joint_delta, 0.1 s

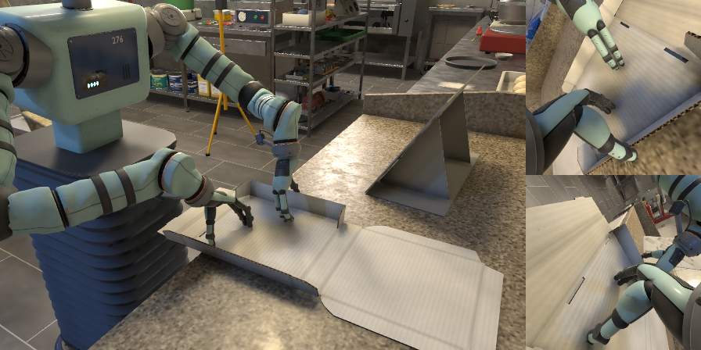R joints 42 40 -54 107 63 -62 -1, 445 -50 11, 28 -4 -96, 21 98 2, 81, tips 11 -12 102, 17 90 103, 3 89 105. L joints 49 28 -41 89 76 -92 -8, 520 91 28, 20 33 -92, -20 94 29, 72, tips 11 5 104, 17 -79 105, 3 -79 105. Torso joints 260. Base. Camera 876 -640 516, -45 77 -45, 86 50 -1

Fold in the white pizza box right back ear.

R490497499482499527475494t506508502i500492502m501500500 L500489496486489512494494t502493501i500500501m500499500 T499 B500500500
